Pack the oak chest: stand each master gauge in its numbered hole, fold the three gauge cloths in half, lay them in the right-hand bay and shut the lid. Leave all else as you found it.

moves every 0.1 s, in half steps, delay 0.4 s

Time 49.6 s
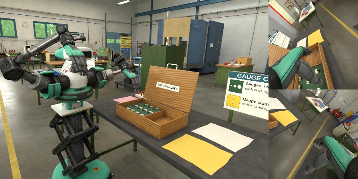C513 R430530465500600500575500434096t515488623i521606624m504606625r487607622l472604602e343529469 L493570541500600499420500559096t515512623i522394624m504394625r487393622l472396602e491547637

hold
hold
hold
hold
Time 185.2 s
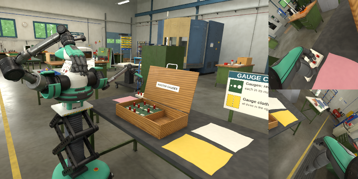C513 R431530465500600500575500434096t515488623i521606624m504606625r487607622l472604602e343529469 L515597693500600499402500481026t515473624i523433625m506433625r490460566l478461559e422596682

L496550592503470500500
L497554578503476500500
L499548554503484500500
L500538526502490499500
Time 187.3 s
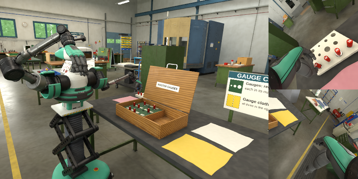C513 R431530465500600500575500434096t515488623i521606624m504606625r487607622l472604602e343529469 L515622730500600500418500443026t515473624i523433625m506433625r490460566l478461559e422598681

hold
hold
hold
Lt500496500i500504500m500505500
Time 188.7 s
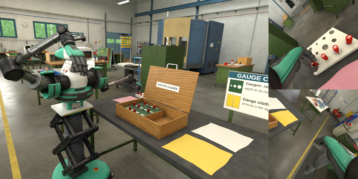C513 R431530465500600500575500434096t515488623i521606624m504606625r487607622l472604602e343529469 L515627729500600500418500443013t515469625i523441625m506441626r490460566l478461559e422601680

Lt501494499i500501499m500502499r500500499
Lt501490497i499502498m500504498r500500497l501500498
Lt501490498
Lt501491498i499503499r500500497l501500497
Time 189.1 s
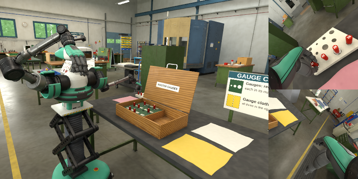C513 R431530465500600500575500434096t515488623i521606624m504606625r487607622l472604602e343529469 L515627729500600500418500443013t515471624i524445626m506440625r490460566l478461559e422601680

Lt500490498i499505499m500506498r500500497
Lt500490497i499505498r500500497l500500498
Lt500489497i499506498m500507498r500500497l500500498
Lr500500497l500499498
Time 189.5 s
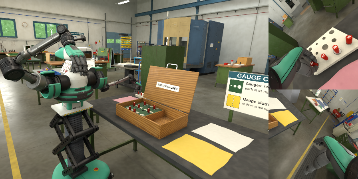C513 R431530465500600500575500434096t515488623i521606624m504606625r487607622l472604602e343529469 L515627729500600500418500443010t515468624i524445625m506441625r490460564l479461558e422601680

L500498500m499507497l500499498
L500494500r500499498l500499498
L500488500
L500478500
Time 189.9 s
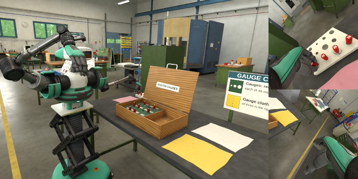C513 R431530465500600500575500434096t515488623i521606624m504606625r487607622l472604602e343529469 L515627729500600500418500443009t515468624i523446625m506441625r490460561l479460555e422601680

L500468500i499504499m500507497r499499499l500499499
L499454498
L499440493500502500500t501487496i499505498m500508496r500499499l500499499
L501422484500506500500t501485495m500509496r500499499
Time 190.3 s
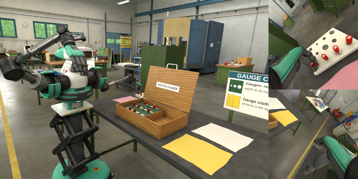C513 R431530465500600500575500434096t515488623i521606624m504606625r487607622l472604602e343529469 L515626729500600500418500443009t515468624i524447625m506441625r490459558l479459552e422600680

L503420462500514500500t501483494i498506497m500510495e509482508
L504434434500522500500m500510496r500499499e502494503
L504450411500528500500t501484495e497502500
L505458402500530500500i499506498e497502500
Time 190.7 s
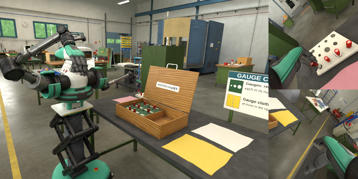C513 R431530465500600500575500434096t515488623i521606624m504606625r487607622l472604602e343529469 L515620729500600500418500443009t515468624i524447625m506441625r490458557l478458552e422597682

L503462399498532501500e499502498
L499464397498534501500e502502499
L491466398498534501500e499504498
L483468397500536500500e498508497
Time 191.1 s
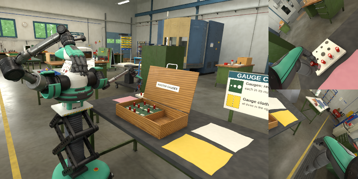C513 R431530465500600500575500434096t515488623i521606624m504606625r487607622l472604602e343529469 L516604717500600500411501455008t515467624i523447625m506441626r490457556l478458551e423595683

L474470398500536500500
L465474400498536501500
L459478402498534501500
L455478403497536500500e497514492
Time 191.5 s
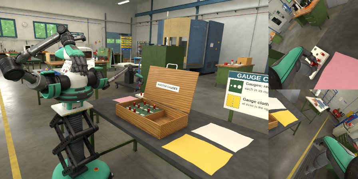C513 R431530465500600500575500434096t515488623i521606624m504606625r487607622l472604602e343529469 L516598699500600500404500474008t515467624i524447625m507441626r490457556l478458551e423595682

L455480403498534501500e499518493
L463482400498530501500m499511495e509510495
L476486397498526501500e520500500
L490488393498522501500
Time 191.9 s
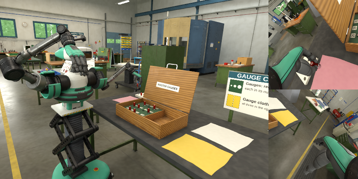C513 R431530465500600500575500434096t515488623i521606624m504606625r487607622l472604602e343529469 L509592676500600501400500501008t515467624i524447625m507441626r490457556l478458551e421597682

L505492392498516501500
L518494392498510501500
L527498395497506500500e563468506
L534502397e572468502
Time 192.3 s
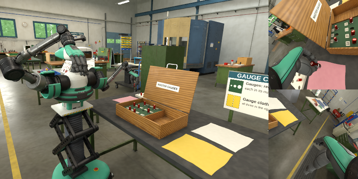C513 R431530465500600500575500434096t515488623i521606624m504606625r487607622l472604602e343529469 L502588656501600501402500522008t515467624i524447625m506441626r490457556l478458551e422599681

L537504398
L537510398
L535514399
L534518400500498500500e582452482
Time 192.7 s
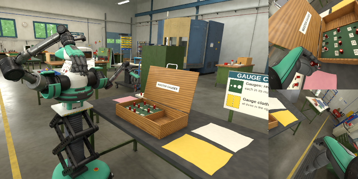C513 R431530465500600500575500434096t515488623i521606624m504606625r487607622l472604602e343529469 L505587634500600501405500530008t515467624i524447625m506441626r490457556l478458551e432593683

L531520400499496498500
L531524400499496498500
L529528401499496498500
L529532404499496498500i499505498m499512494
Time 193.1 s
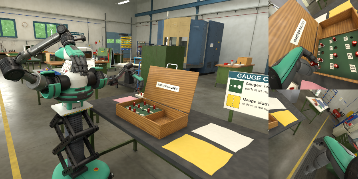C513 R431530465500600500575500434096t515488623i521606624m504606625r487607622l472604602e343529469 L512589613500600501405500531008t515467624i524447625m506441626r490457556l478458551e448583683

L526540419499496498500
L519550442
L510558467
L506558488
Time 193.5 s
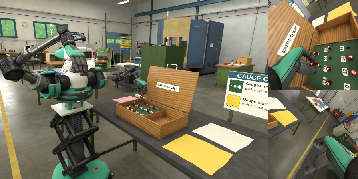C513 R431530465500600500575500434096t515488623i521606624m504606625r487607622l472604602e343529469 L518595593500600501404499529008t515467624i524447625m506441626r490457556l478458551e465572676

L502546499
L501532502
L500518500
hold
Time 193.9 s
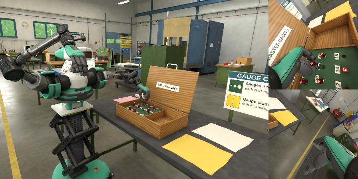C513 R431530465500600500575500434096t515488623i521606624m504606625r487607622l472604602e343529469 L522605580500600501404500527007t515467624i524448625m505441625r490457556l478458551e474566669

hold
hold
hold
hold
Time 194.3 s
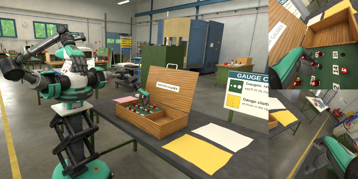C513 R431530465500600500575500434096t515488623i521606624m504606625r487607622l472604602e343529469 L522612580500600500404500527007t515467624i524448625m505441625r490457556l478458551e474567669

hold
Lt499485495
hold
L498500501499498498500
L496504501498498494500
L494508499498500494500
L494508499
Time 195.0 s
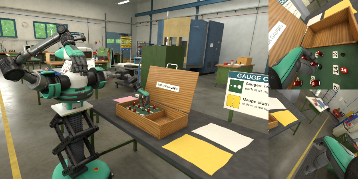C513 R431530465500600500575500434096t515488623i521606624m504606625r487607622l472604602e343529469 L522612580500600500404500527007t515467624i524448625m505441625r490457556l478458551e474567669

L497506500
hold
hold
hold
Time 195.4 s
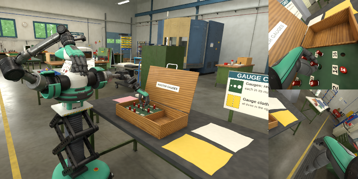C513 R431530465500600500575500434096t515488623i521606624m504606625r487607622l472604602e343529469 L522614580503600499404503527007t515467624i524448625m505441625r490457556l478458551e473567670

hold
L498500501
L498504501
L500506500
L500508500
L500506500
Lm501512493
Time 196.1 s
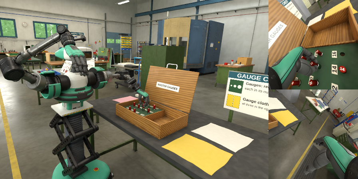C513 R431530465500600500575500434096t515488623i521606624m504606625r487607622l472604602e343529469 L521614580503600499404503527007t515467624i524448625m505441625r490457556l478458551e473567670

L500500500
hold
hold
L500506500
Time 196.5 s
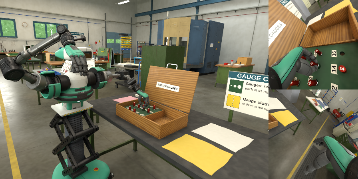C513 R431530465500600500575500434096t515488623i521606624m504606625r487607622l472604602e343529469 L521616580503600499404503526007t515467624i524448625m505441625r490457556l478458551e473567670

L500512500
L498514501
L498512501
hold
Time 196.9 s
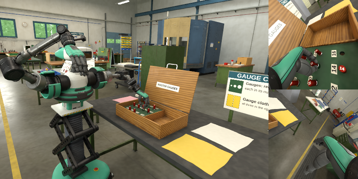C513 R431530465500600500575500434096t515488623i521606624m504606625r487607622l472604602e343529469 L521616580503600499404503526007t514467624i524448624m507441625r490457556l478458551e473567670

hold
hold
L500500500t501492498i499501499m499506497
Lt501500500i500501500m500501500
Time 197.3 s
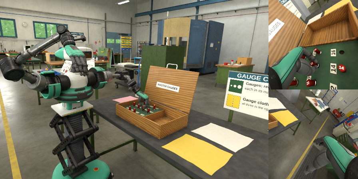C513 R431530465500600500575500434096t515488623i521606624m504606625r487607622l472604602e343529469 L521618580503600499404503527007t514467624i524448624m507441625r490457556l478458551e473568670

Lt500501500i500499500m500499500
Lt500502500i500498500m500499500
Lt500502500i500497500m500498500
Lt500502500i500497500m500498500
